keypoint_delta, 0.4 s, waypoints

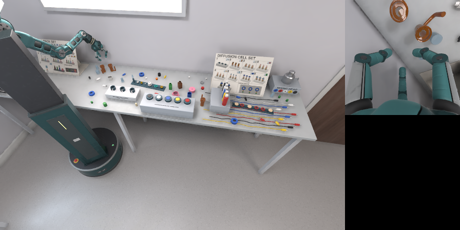R -697 867 1397, 1 100 8, -96 4 -28, 53, tips 0 -35 153, 30 17 153, -30 17 153. Base. Camera 986, -3 79 62, 100 3 0

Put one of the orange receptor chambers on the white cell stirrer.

R500482485507501495495501503t500499500i502501500m498501500 B500500500
